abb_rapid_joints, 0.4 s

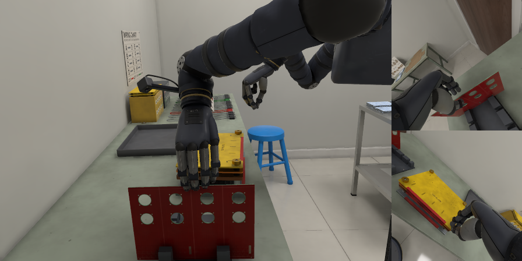R joints 39 27 -60 136 26 -97 47, 376 -21 208, 0 0 -100, 86 52 0, 0, tips 15 42 124, 24 50 125, 6 50 125, -10 41 60, -21 40 55. L joints 100 94 -119 120 59 -103 145, 305 535 188, 0 -1 -100, 45 -89 1, 17, tips 15 -31 124, 21 -63 125, 4 -63 125, -13 -63 122, -28 -65 109. Torso joints 766. Base. Camera 17 994 448, 49 -82 -29, -87 -49 -5
T_ROB_R: MoveAbsJ [38.7,27.0,-60.4,136.3,25.8,-96.9,46.6], vmax, fine, tool0;
T_ROB_R: g_MoveTo 0.0;
T_ROB_R: Set_thumb [15.3,41.9,123.8];
T_ROB_R: Set_index [23.8,50.4,125.3];
T_ROB_R: Set_middle [6.0,49.6,125.0];
T_ROB_R: Set_ring [-9.5,41.0,60.0];
T_ROB_R: Set_little [-21.5,40.1,54.6];
T_ROB_L: MoveAbsJ [99.9,94.0,-119.4,119.6,58.5,-103.4,144.5], vmax, fine, tool0;
T_ROB_L: g_MoveTo 16.7;
T_ROB_L: Set_thumb [15.0,-31.2,124.3];
T_ROB_L: Set_index [20.8,-62.9,125.0];
T_ROB_L: Set_middle [4.3,-62.8,124.9];
T_ROB_L: Set_ring [-12.6,-63.3,121.6];
T_ROB_L: Set_little [-27.7,-65.0,109.4];
Set_torso [766.5];
Set_base [0.0,0.0,0.0];

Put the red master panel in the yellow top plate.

T_ROB_R: Set_thumb [15.3,44.4,123.1];
T_ROB_R: Set_index [23.7,49.2,124.9];
T_ROB_R: Set_middle [6.1,48.3,124.2];
T_ROB_R: Set_ring [-9.6,41.1,60.0];
T_ROB_R: Set_little [-21.2,40.0,54.7];
T_ROB_L: MoveAbsJ [97.1,92.6,-121.4,118.2,57.4,-99.1,146.8], vmax, fine, tool0;
T_ROB_L: g_MoveTo 6.3;
T_ROB_L: Set_thumb [15.0,-37.4,124.3];
T_ROB_L: Set_index [20.7,-57.8,125.0];
T_ROB_L: Set_middle [4.3,-57.4,125.0];
T_ROB_L: Set_ring [-12.7,-56.4,121.6];
T_ROB_L: Set_little [-27.8,-56.6,109.4];
